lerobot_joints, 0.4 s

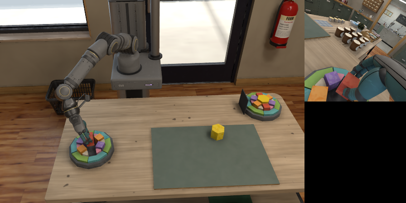R joints 17 55 -19 58 64 59 -64, 634 -150 98, 0 29 -96, 97 23 7, 26, tips 13 19 104, 20 58 106, 6 58 106. Torso joints 560. Base. Camera 1418 105 974, -75 2 -66, 3 100 -1
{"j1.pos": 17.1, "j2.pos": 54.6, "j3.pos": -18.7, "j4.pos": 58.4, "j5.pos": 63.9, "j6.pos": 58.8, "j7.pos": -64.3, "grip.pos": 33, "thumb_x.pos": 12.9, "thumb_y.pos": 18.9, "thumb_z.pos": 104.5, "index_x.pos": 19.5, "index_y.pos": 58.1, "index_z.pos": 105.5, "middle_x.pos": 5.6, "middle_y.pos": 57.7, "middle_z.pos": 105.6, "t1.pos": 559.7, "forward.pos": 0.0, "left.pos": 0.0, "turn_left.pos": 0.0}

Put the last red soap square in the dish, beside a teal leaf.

{"j1.pos": 17.8, "j2.pos": 56.7, "j3.pos": -17.2, "j4.pos": 59.5, "j5.pos": 65.3, "j6.pos": 56.5, "j7.pos": -67.5, "grip.pos": 14, "thumb_x.pos": 13.5, "thumb_y.pos": 31.5, "thumb_z.pos": 101.8, "index_x.pos": 18.9, "index_y.pos": 52.3, "index_z.pos": 104.3, "middle_x.pos": 5.4, "middle_y.pos": 50.8, "middle_z.pos": 103.5, "t1.pos": 559.7, "forward.pos": 0.0, "left.pos": -0.1, "turn_left.pos": 0.0}
